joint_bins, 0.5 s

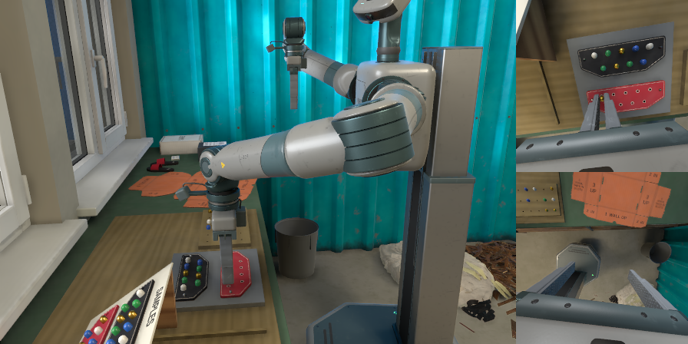R joints 111 57 -67 141 -50 104 -88, 324 -261 336, 0 0 -100, 0 -100 0, 128. L joints 107 77 -122 119 86 -74 52, 458 458 54, 0 0 -100, 17 -99 0, 11. Torso joints 634. Base. Camera 300 1240 537, 10 -95 -29, -99 -10 -3

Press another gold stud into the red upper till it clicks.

128 127 128 127 128 128 128 255 118 127 125 125 121 138 128 0 128 128 128 128
